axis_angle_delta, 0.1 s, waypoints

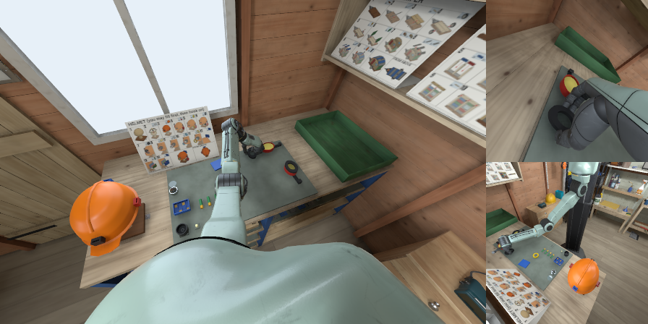R 601 -482 33, 0 0 -100, -43 -90 0, 49, tips 19 21 148, 31 89 150, 8 90 149, -13 50 70. Base. Head -36 52. Camera 91 -44 780, 50 -36 -78, -59 -81 0

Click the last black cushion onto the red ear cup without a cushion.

position: 0.0 -0.1 1.1; rotation: 0.00 -0.31 0.95 0.6; gripper: 3.8; thumb: 0.0 0.1 0.0; index: 0.0 0.0 0.0; middle: 0.0 0.0 0.0; ring: 0.0 0.1 0.0
base: 0.0 0.0 0.0
head: 0.1 0.0
